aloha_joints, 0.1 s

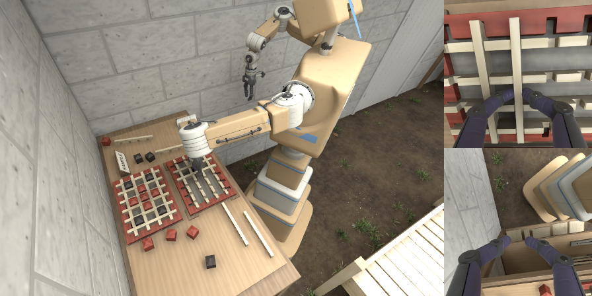R joints 104 14 -110 104 -71 8 40, 360 -136 980, 0 0 -100, -76 65 0, 20, tips 0 -19 146, 0 18 147. L joints 78 54 -108 99 -62 -11 104, 346 372 843, 2 -2 -100, -87 49 -3, 8, tips 0 13 145, 0 -12 146. Torso joints 576. Base. Camera -111 870 1718, 37 -58 -73, -84 -55 1
[1.367, 0.943, -1.881, 1.725, -1.082, -0.199, 1.814, 0.07, 0.000, 0.013, 0.145, 0.000, -0.012, 0.146, 1.810, 0.240, -1.916, 1.813, -1.239, 0.148, 0.695, 0.16, 0.000, -0.019, 0.146, 0.000, 0.018, 0.147, 0.576, 0.000, 0.000, 0.000]

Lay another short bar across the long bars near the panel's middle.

[1.366, 0.944, -1.881, 1.724, -1.081, -0.199, 1.812, 0.12, 0.000, 0.018, 0.145, 0.000, -0.016, 0.146, 1.810, 0.240, -1.916, 1.813, -1.239, 0.148, 0.695, 0.17, 0.000, -0.019, 0.146, 0.000, 0.019, 0.146, 0.576, 0.000, 0.000, 0.000]
